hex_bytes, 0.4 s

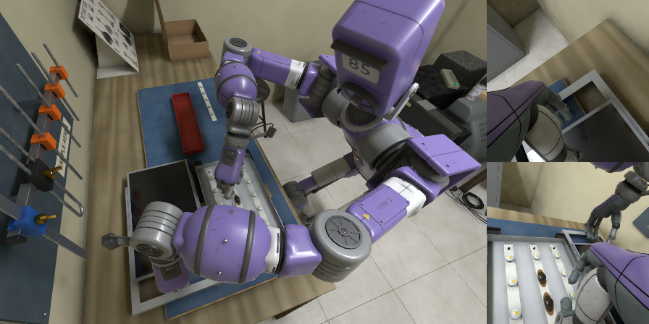R -1 578 356, 7 100 -2, -40 1 -92, 13, tips 17 27 106, 18 66 108, 6 43 75, -10 40 66. L -153 588 157, -23 84 50, -26 -55 80, 44, tips 15 -17 124, 21 -76 125, 4 -76 125, -12 -77 121. Base. Camera 660, 3 78 62, 100 -4 0

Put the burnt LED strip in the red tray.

83C8019F37E2747598DCC8008008008008008008008008008008008008008008008008008008AB800800800800800800800800800800800800800800800
